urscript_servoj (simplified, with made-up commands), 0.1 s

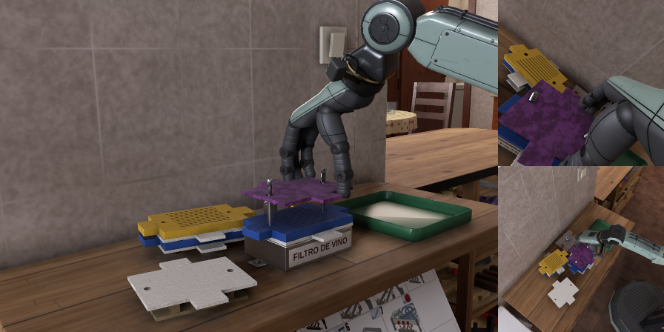R joints -45 6 106 -14 -78 21, 478 356 110, 0 0 -100, 93 38 0, 94, tips 20 1 150, 28 114 150, 6 114 150, -17 107 145. Torso joints 749. Camera -241 657 286, 95 -25 -19, -26 -96 -3
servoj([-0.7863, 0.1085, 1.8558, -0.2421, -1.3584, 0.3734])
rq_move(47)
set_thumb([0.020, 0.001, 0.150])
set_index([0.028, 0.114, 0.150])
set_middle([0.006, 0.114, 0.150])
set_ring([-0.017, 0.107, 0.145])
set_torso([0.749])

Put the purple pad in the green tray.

servoj([-0.7829, 0.1336, 1.9199, -0.2362, -1.4469, 0.3483])
rq_move(80)
set_thumb([0.021, 0.033, 0.149])
set_index([0.027, 0.094, 0.151])
set_middle([0.005, 0.103, 0.150])
set_ring([-0.016, 0.111, 0.145])
